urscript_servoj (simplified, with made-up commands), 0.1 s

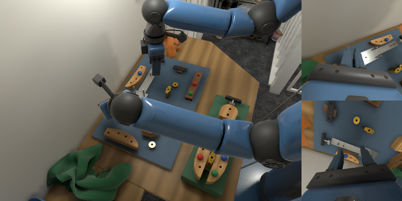R joints -24 27 78 0 -103 -9, 559 -6 111, 4 2 -100, -54 84 -1, 51. L joints 8 11 90 30 -67 136, 631 193 109, 59 -38 -71, -54 -84 0, 13. Torso joints 829. Base. Camera 320 488 672, 28 -51 -82, -91 -40 -6
right: servoj([-0.4132, 0.4694, 1.3700, 0.0008, -1.7909, -0.1535])
right: rq_move(115)
left: servoj([0.1480, 0.1881, 1.5736, 0.5266, -1.1729, 2.3661])
left: rq_move(220)
set_torso([0.829])
set_base([0.000, 0.000, 0.0000])

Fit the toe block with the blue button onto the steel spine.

right: servoj([-0.4222, 0.4654, 1.3730, -0.0264, -1.7705, 0.2338])
left: servoj([0.1481, 0.1892, 1.5713, 0.5264, -1.1721, 2.3657])
